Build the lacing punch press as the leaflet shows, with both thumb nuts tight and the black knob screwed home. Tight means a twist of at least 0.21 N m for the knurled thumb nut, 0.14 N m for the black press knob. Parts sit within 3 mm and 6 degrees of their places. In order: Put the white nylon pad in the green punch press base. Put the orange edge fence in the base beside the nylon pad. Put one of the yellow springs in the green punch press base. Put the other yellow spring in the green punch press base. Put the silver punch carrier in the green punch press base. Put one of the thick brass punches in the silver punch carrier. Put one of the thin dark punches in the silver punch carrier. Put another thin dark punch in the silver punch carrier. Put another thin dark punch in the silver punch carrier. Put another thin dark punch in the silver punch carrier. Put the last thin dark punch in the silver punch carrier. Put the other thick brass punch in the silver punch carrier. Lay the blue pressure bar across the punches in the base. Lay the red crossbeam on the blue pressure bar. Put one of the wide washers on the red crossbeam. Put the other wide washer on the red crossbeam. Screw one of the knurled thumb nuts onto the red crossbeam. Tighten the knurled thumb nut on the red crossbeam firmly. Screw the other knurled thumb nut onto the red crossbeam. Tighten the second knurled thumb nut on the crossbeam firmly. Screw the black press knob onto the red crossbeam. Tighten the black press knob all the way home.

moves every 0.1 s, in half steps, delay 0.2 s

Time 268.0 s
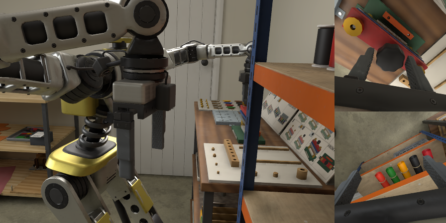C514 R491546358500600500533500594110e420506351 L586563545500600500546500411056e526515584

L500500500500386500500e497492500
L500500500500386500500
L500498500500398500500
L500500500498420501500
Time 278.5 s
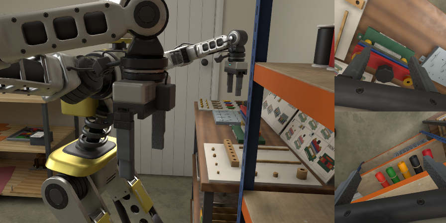C514 R491546358500600500533500594110e420507351 L565552540501600500480500598067e517519590

L417482480500516503503
L441492485500512503500
L467500491
L488502496
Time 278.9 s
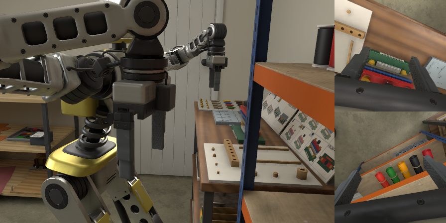C514 R491547358500600500533500594110e420507351 L545547535501600500493500600070e512522592

hold
hold
L500500500500502500500
hold
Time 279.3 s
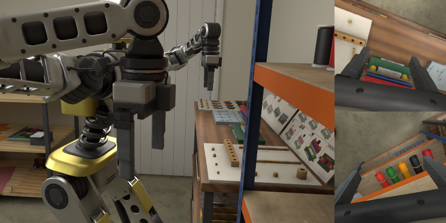C514 R491546358500600500533500594110e420507351 L541547534500600500496500600070e512523592

hold
hold
hold
hold
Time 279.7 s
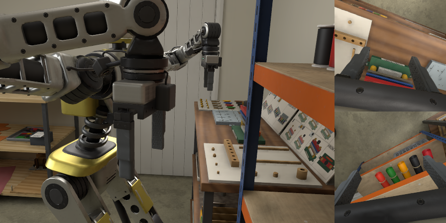C514 R491546358500600500533500594110e420507351 L541547534500600500497500600070e512523592

hold
hold
hold
hold
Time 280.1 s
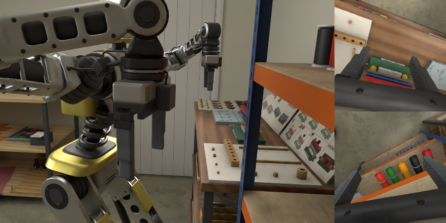C514 R491546358500600500533500594110e420507351 L541547534500600500497500600070e512523592

hold
hold
hold
hold
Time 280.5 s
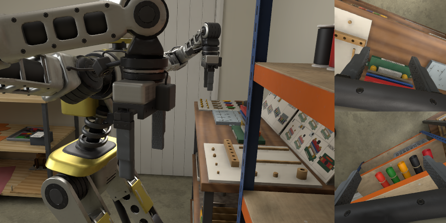C514 R491546358500600500533500594110e420507351 L541547534500600500497500600070e511523592

done
